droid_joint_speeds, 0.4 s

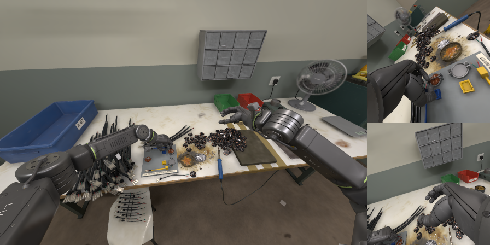R joints 27 65 -13 133 -132 60 -80, 516 -223 297, 44 70 -56, 86 -50 5, 39, tips 13 14 104, 20 65 105, 5 66 105, -8 34 56, -17 33 50. L joints 74 24 -92 67 106 -41 -41, 600 23 43, 3 -8 -100, -33 94 -8, 5, tips 15 -27 90, 15 -52 91, 6 -36 61, -8 -33 53, -18 -34 47. Torso joints 654. Base. Head -8 38. Camera 139 -13 587, 78 -11 -62, -14 -99 0

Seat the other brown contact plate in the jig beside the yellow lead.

[-0.01, 0.00, 0.00, 0.00, -0.01, 0.00, 0.00, 0.51, 0.000, 0.000, 0.000, 0.000, 0.000, 0.000, 0.000, 0.000, 0.000, 0.000, 0.000, 0.000, 0.000, 0.000, 0.000, 0.25, 0.28, -0.45, 0.55, -0.94, 0.42, 1.62, 0.94, 0.000, 0.000, 0.000, 0.000, 0.000, 0.000, 0.000, 0.000, 0.000, 0.000, -0.002, 0.004, 0.002, 0.003, 0.007, 0.002, 0.000, 0.000, 0.000, 0.00, 0.00]
